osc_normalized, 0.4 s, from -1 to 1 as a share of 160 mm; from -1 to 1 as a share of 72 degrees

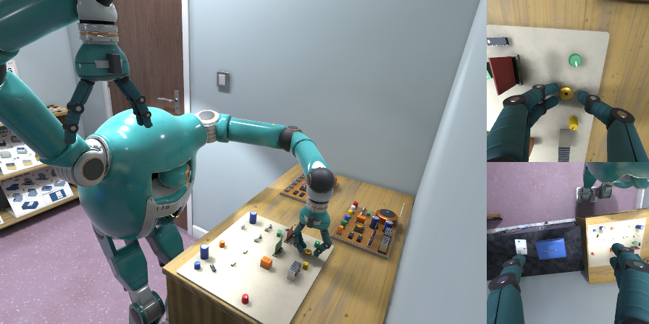R 330 -291 448, 0 0 -100, 0 100 0, 126, tips 0 -75 146, 12 74 147, -12 74 147. L 594 144 31, 1 0 -100, 100 7 1, 28, tips 0 23 145, 12 -22 147, -12 -22 147. Base. Camera 850 -575 624, -54 74 -40, 79 61 5

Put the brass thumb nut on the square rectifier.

[0.000, 0.000, 0.000, 0.000, 0.000, 0.000, -1.00, 0.000, 0.000, 0.000, 0.000, 0.000, 0.000, 0.000, 0.000, 0.000, 0.000, -0.003, -0.023, 0.000, 0.000, 0.000, 0.71, 0.000, -0.030, -0.002, 0.000, 0.032, -0.001, 0.000, 0.031, 0.000, 0.000, 0.000, 0.000]
